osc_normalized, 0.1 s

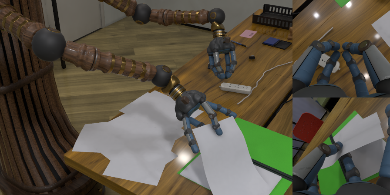R 1016 -28 169, 85 -6 -52, -51 4 -86, 0, tips 0 -8 181, 126 0 171, 1 8 183, -127 0 171. L 814 471 111, 42 -42 -81, -10 -90 42, 15, tips 0 17 179, 17 0 179, 0 -17 179, -18 0 179. Base. Camera 1471 -1064 998, -50 69 -52, 82 58 -2

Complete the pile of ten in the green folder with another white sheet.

[-0.062, 0.005, -0.136, 0.016, 0.070, 0.000, 1.00, 0.000, 0.000, 0.000, 0.000, 0.000, 0.000, 0.000, 0.000, 0.000, 0.000, 0.000, 0.000, 0.000, 0.000, 0.000, 0.000, 0.000, 0.000, 0.85, 0.000, 0.000, 0.000, 0.000, 0.000, 0.000, 0.000, 0.000, 0.000, 0.000, 0.000, 0.000, 0.000, 0.000, 0.000]
